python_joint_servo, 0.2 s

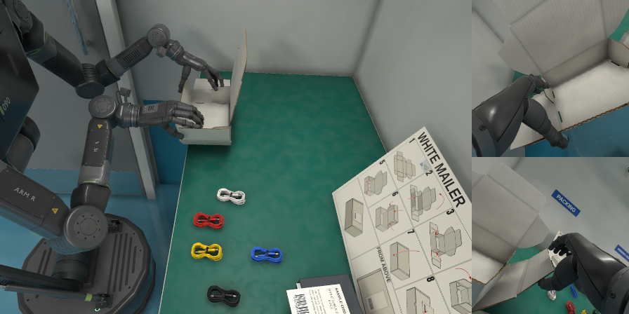R joints 40 12 -73 115 -40 -92 70, 471 15 944, 71 -5 -71, 70 -6 71, 67, tips 14 6 124, 21 88 125, 4 88 125, -13 89 121, -28 91 109. L joints 19 24 9 104 39 -79 -2, 512 314 868, 12 -21 -97, -99 9 -14, 96, tips 14 23 118, 21 -105 124, 8 -129 117, -13 -107 122, -28 -104 102. Torso joints 291. Base. Camera 487 -681 1533, 12 69 -71, 99 -13 4
right.servo_j([0.694, 0.206, -1.265, 2.000, -0.702, -1.609, 1.222])
right.gripper.move(0.067)
right.move_thumb(0.014, 0.006, 0.124)
right.move_index(0.021, 0.088, 0.125)
right.move_middle(0.004, 0.088, 0.125)
right.move_ring(-0.013, 0.089, 0.121)
right.move_little(-0.028, 0.091, 0.109)
left.servo_j([0.331, 0.414, 0.157, 1.814, 0.677, -1.374, -0.031])
left.gripper.move(0.096)
left.move_thumb(0.014, 0.023, 0.118)
left.move_index(0.021, -0.105, 0.124)
left.move_middle(0.008, -0.129, 0.117)
left.move_ring(-0.013, -0.107, 0.122)
left.move_little(-0.028, -0.104, 0.102)
torso.move(0.291)
base.move(0.000, 0.000, 0.000)

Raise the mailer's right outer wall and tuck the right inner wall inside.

right.servo_j([0.750, 0.050, -1.215, 1.890, -0.628, -1.672, 1.155])
right.gripper.move(0.065)
right.move_thumb(0.016, 0.008, 0.124)
right.move_index(0.021, 0.089, 0.125)
left.servo_j([0.349, 0.416, 0.134, 1.768, 0.672, -1.413, -0.021])
left.move_thumb(0.014, 0.022, 0.119)
left.move_index(0.021, -0.106, 0.125)
left.move_middle(0.004, -0.106, 0.125)
left.move_ring(-0.012, -0.107, 0.122)
left.move_little(-0.028, -0.104, 0.103)
